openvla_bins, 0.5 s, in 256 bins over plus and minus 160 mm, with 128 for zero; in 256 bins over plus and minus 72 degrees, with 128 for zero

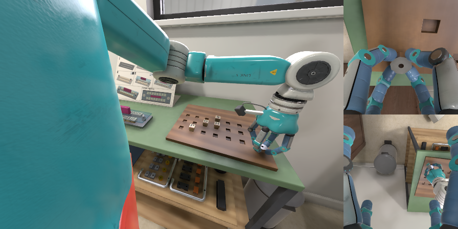R 377 -106 -57, 0 87 50, -50 -43 75, 126, tips 0 -73 123, 72 0 123, 0 72 123, -72 0 123. L 268 95 339, 0 87 50, -44 -45 78, 20, tips 0 17 123, 16 0 123, 0 -17 123, -17 0 123. Base. Head 60 30. Camera 290, 0 -87 -50

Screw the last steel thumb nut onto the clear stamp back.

128 128 128 128 128 128 255 128 128 128 128 128 128 128 128 128 128 128 128 81 77 123 128 128 128 10 128 126 126 126 128 127 128 129 127 129 128 127 128 128 128 128 128
